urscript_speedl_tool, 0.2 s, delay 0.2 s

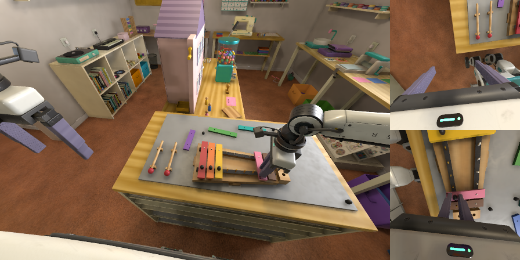R 261 465 228, 0 100 0, 39 0 92, 21. L -340 274 190, 0 100 0, 99 0 -13, 128. Base. Head 8 47. Camera 533, 0 73 69, 100 0 0

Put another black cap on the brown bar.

speedl(in_tool([-0.011, -0.001, -0.074, 0.00, 0.00, 0.04]), a=5) # right
rq_move(196) # right
speedl(in_tool([0.000, 0.000, 0.000, 0.00, 0.00, 0.00]), a=5) # left
rq_move(0) # left
set_base([0.000, 0.000, 0.00])
set_head([0.00, 0.00])
